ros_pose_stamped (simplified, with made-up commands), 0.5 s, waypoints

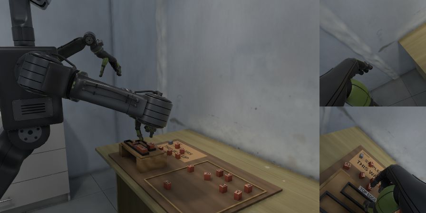R 452 -21 110, 7 2 -100, 99 11 7, 20, tips 15 22 124, 15 72 126, 6 43 73, -10 41 64, -22 40 58. L 462 419 354, -1 0 -100, -100 -9 1, 96, tips 15 12 123, 21 -106 124, 4 -106 125, -13 -107 122, -28 -104 102. Base. Camera -33 -952 462, 50 84 -20, 86 -52 -1
right_pose: {position: {x: 0.4520, y: -0.0209, z: 0.1105}, orientation: {x: 0.665, y: 0.746, z: 0.031, w: 0.021}}
right_gripper: {position: 0.0200}
right_thumb: {thumb_x: 0.0153, thumb_y: 0.0225, thumb_z: 0.1243}
right_index: {index_x: 0.0152, index_y: 0.0717, index_z: 0.1256}
right_middle: {middle_x: 0.0061, middle_y: 0.0433, middle_z: 0.0731}
right_ring: {ring_x: -0.0099, ring_y: 0.0408, ring_z: 0.0638}
right_little: {little_x: -0.0217, little_y: 0.0395, little_z: 0.0575}
left_pose: {position: {x: 0.4617, y: 0.4195, z: 0.3544}, orientation: {x: 0.739, y: -0.673, z: -0.003, w: 0.001}}
left_gripper: {position: 0.0960}
left_thumb: {thumb_x: 0.0151, thumb_y: 0.0120, thumb_z: 0.1231}
left_index: {index_x: 0.0211, index_y: -0.1057, index_z: 0.1242}
left_middle: {middle_x: 0.0040, middle_y: -0.1062, middle_z: 0.1253}
left_ring: {ring_x: -0.0125, ring_y: -0.1069, ring_z: 0.1215}
left_little: {little_x: -0.0281, little_y: -0.1044, little_z: 0.1022}
base: {forward: 0.0000, left: 0.0000, turn_left: 0.000}

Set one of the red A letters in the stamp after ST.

right_pose: {position: {x: 0.6202, y: 0.0006, z: 0.0657}, orientation: {x: 0.572, y: 0.820, z: 0.028, w: 0.016}}
right_gripper: {position: 0.0199}
right_thumb: {thumb_x: 0.0154, thumb_y: 0.0223, thumb_z: 0.1243}
right_index: {index_x: 0.0150, index_y: 0.0717, index_z: 0.1256}
right_middle: {middle_x: 0.0061, middle_y: 0.0436, middle_z: 0.0733}
right_ring: {ring_x: -0.0099, ring_y: 0.0408, ring_z: 0.0658}
right_little: {little_x: -0.0209, little_y: 0.0396, little_z: 0.0588}
left_pose: {position: {x: 0.4619, y: 0.4197, z: 0.3540}, orientation: {x: 0.739, y: -0.673, z: -0.003, w: 0.002}}
